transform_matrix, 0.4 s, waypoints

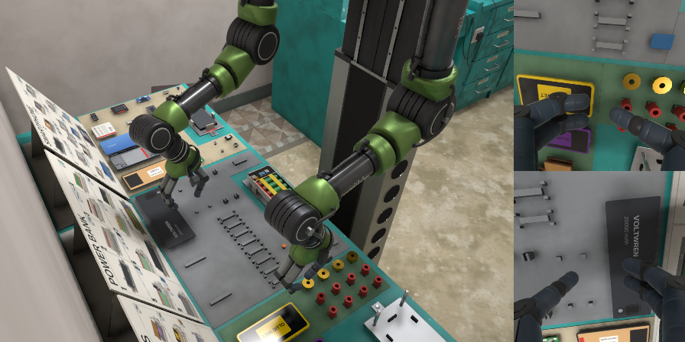R 397 -128 867, 5 1 -100, 100 0 5, 52, tips 0 -34 145, 12 35 146, -12 36 146. L 314 246 882, 12 1 -99, -99 0 -12, 20, tips 0 19 130, 12 -18 131, -12 -18 131. Base. Camera 695 623 1670, -42 -61 -67, -83 56 2
right matrix: 0.002 0.998 0.055 0.397 1.000 -0.003 0.012 -0.128 0.012 0.055 -0.998 0.867; gripper: 0.052; thumb: 0.000 -0.034 0.145; index: 0.012 0.035 0.146; middle: -0.012 0.036 0.146
left matrix: 0.001 -0.992 0.123 0.314 -1.000 0.000 0.005 0.246 -0.005 -0.123 -0.992 0.882; gripper: 0.020; thumb: 0.000 0.019 0.130; index: 0.012 -0.018 0.131; middle: -0.012 -0.018 0.131
base: 0.000 0.000 0.000

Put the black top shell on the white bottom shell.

right matrix: 0.002 0.998 0.056 0.396 1.000 -0.003 0.012 -0.128 0.012 0.056 -0.998 0.868; gripper: 0.037; thumb: 0.000 -0.026 0.145; index: 0.012 0.028 0.146; middle: -0.012 0.029 0.146
left matrix: 0.001 -0.992 0.125 0.313 -1.000 0.000 0.005 0.246 -0.005 -0.125 -0.992 0.883; index: 0.012 -0.019 0.131; middle: -0.012 -0.019 0.131
